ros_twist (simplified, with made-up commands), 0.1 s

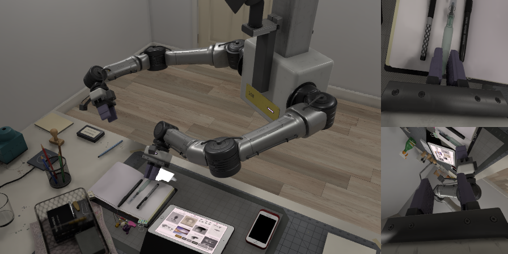R 634 -225 208, 4 84 -54, -56 -43 -71, 41. L 571 -11 48, 62 41 -67, 55 -83 0, 11. Base. Camera 889 911 1037, -37 -69 -62, -88 48 -1

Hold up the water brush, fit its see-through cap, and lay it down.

right_twist: {linear: {x: 0.000, y: 0.000, z: 0.000}, angular: {x: 0.00, y: 0.00, z: 0.00}}
right_gripper: {position: 0.041}
left_twist: {linear: {x: -0.001, y: -0.003, z: -0.014}, angular: {x: 0.00, y: 0.00, z: 0.00}}
left_gripper: {position: 0.000}
cmd_vel: {linear: {x: 0.000, y: 0.000}, angular: {z: 0.00}}
